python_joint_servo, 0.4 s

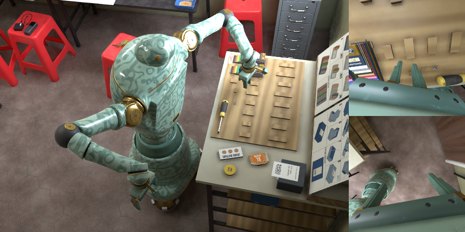R joints 36 126 -32 124 140 -84 36, 317 -474 228, 0 0 -100, 0 -100 0, 110. L joints 44 76 -44 127 109 -108 -104, 381 356 67, 0 0 -100, -8 -100 0, 26. Torso joints 258. Base. Camera 871 -901 1701, -36 45 -82, 85 51 -9
right.servo_j([0.620, 2.196, -0.565, 2.161, 2.449, -1.458, 0.625])
right.gripper.move(0.110)
left.servo_j([0.768, 1.329, -0.761, 2.210, 1.905, -1.890, -1.822])
left.gripper.move(0.026)
torso.move(0.258)
base.move(0.000, 0.000, 0.000)

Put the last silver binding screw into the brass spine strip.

left.servo_j([0.855, 1.155, -0.896, 2.305, 1.880, -2.033, -1.242])
